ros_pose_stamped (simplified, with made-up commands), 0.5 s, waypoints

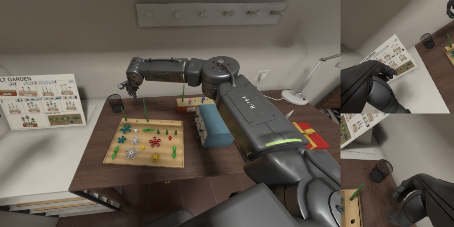R 674 -29 198, 0 0 -100, 96 29 0, 24, tips 13 21 104, 20 58 105, 5 58 105, -8 34 55, -18 33 50. L 459 337 353, 0 0 -100, -100 0 0, 81, tips 13 10 103, 18 -89 104, 3 -90 105, -11 -90 102, -24 -88 86. Base. Head -21 46. Camera 129 -27 594, 65 -25 -72, -35 -93 0
right_pose: {position: {x: 0.6741, y: -0.0288, z: 0.1981}, orientation: {x: 0.596, y: 0.803, z: -0.002, w: 0.001}}
right_gripper: {position: 0.0244}
right_thumb: {thumb_x: 0.0130, thumb_y: 0.0210, thumb_z: 0.1039}
right_index: {index_x: 0.0195, index_y: 0.0582, index_z: 0.1051}
right_middle: {middle_x: 0.0051, middle_y: 0.0579, middle_z: 0.1055}
right_ring: {ring_x: -0.0080, ring_y: 0.0342, ring_z: 0.0550}
right_little: {little_x: -0.0181, little_y: 0.0329, little_z: 0.0498}
left_pose: {position: {x: 0.4588, y: 0.3368, z: 0.3525}, orientation: {x: 0.707, y: -0.707, z: -0.001, w: 0.001}}
left_gripper: {position: 0.0806}
left_thumb: {thumb_x: 0.0126, thumb_y: 0.0104, thumb_z: 0.1033}
left_index: {index_x: 0.0177, index_y: -0.0891, index_z: 0.1042}
left_middle: {middle_x: 0.0034, middle_y: -0.0895, middle_z: 0.1052}
left_ring: {ring_x: -0.0105, ring_y: -0.0901, ring_z: 0.1021}
left_little: {little_x: -0.0237, little_y: -0.0879, little_z: 0.0857}
base: {forward: 0.0000, left: 0.0000, turn_left: 0.000}
head: {pan: -0.363, tilt: 0.800}

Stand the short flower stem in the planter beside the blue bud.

right_pose: {position: {x: 0.6708, y: 0.0479, z: 0.1716}, orientation: {x: 0.568, y: 0.823, z: -0.003, w: 0.000}}
right_gripper: {position: 0.0243}
right_thumb: {thumb_x: 0.0131, thumb_y: 0.0208, thumb_z: 0.1039}
right_index: {index_x: 0.0195, index_y: 0.0581, index_z: 0.1051}
right_middle: {middle_x: 0.0052, middle_y: 0.0578, middle_z: 0.1055}
right_ring: {ring_x: -0.0080, ring_y: 0.0342, ring_z: 0.0546}
right_little: {little_x: -0.0180, little_y: 0.0330, little_z: 0.0498}
left_pose: {position: {x: 0.4588, y: 0.3368, z: 0.3527}, orientation: {x: 0.707, y: -0.707, z: 0.000, w: 0.001}}
base: {forward: 0.0001, left: 0.0000, turn_left: 0.000}
